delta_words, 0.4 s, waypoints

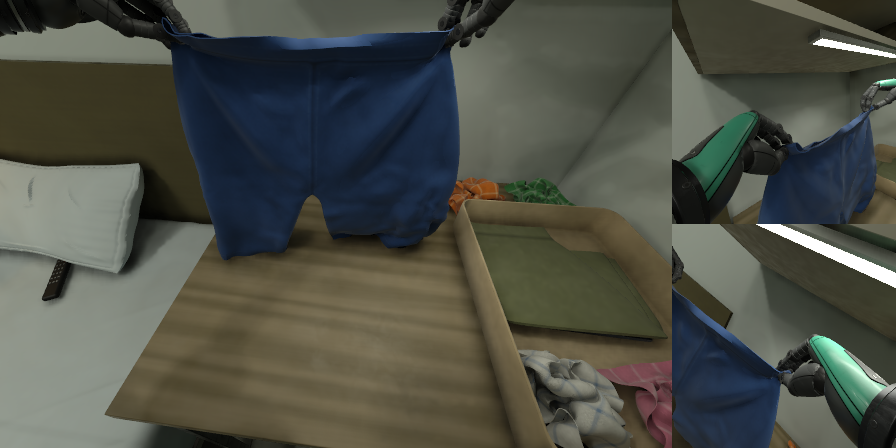R 148 63 405, -30 85 44, -27 -52 81, 0, tips 13 50 122, 22 55 126, 4 60 128, -12 48 121, -27 50 109. L -214 65 427, 76 63 16, -32 57 -76, 0, tips 13 -51 120, 26 -55 125, 3 -58 126, -13 -51 122, -27 -53 110. Base. Head 0 35. Camera 1276, 0 70 72, 100 0 0

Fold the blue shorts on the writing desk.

R left 5 down 27 near 50 tipnear 7 ccw 3 tipright 3t506529482i497478489m501484492r500500500l500500500 L left 5 down 27 near 49 tipaway 1 cw 6 tipleft 5t506477486i493518491m501512495r500500500l500500500 B500500500
